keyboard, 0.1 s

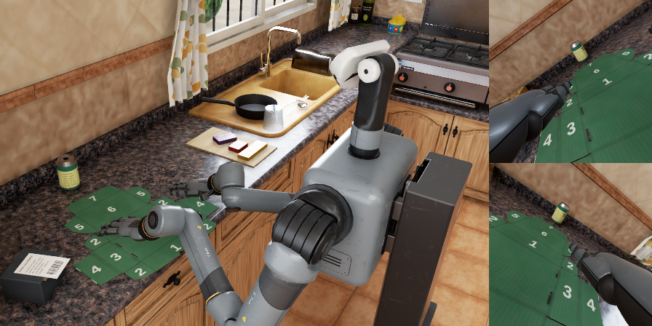R -125 907 1272, -16 98 8, -68 -17 71, 29, tips 59 103 74, 33 143 97, 6 153 102, -22 144 97. L -269 912 1090, -11 98 16, 85 18 -49, 28, tips 59 -103 74, 33 -143 96, 6 -153 101, -22 -144 97. Base. Camera 1866, 2 50 87, 100 -4 0

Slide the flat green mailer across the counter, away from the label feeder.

R> a5 f11 w15 x1 L> a15 f11 w1 thumb 1 0 0
